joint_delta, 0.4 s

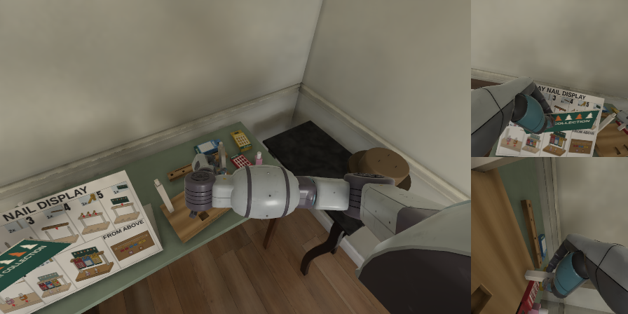R joints 48 35 -68 117 -17 -97 27, 611 -163 881, 28 -71 -65, 95 32 6, 4, tips 22 40 153, 25 73 155, 9 56 79. L joints -27 40 45 137 79 -56 38, 406 393 1059, 22 -70 -68, -95 -31 1, 0, tips 22 -51 153, 25 -69 154, 9 -56 79. Torso joints 537. Base. Camera 140 -29 1511, 60 -25 -76, -38 -92 0

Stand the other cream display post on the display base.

R501503490494500510509496t502511497i501489496m500500500 Lt501489496i501509497m500501500 B500500500
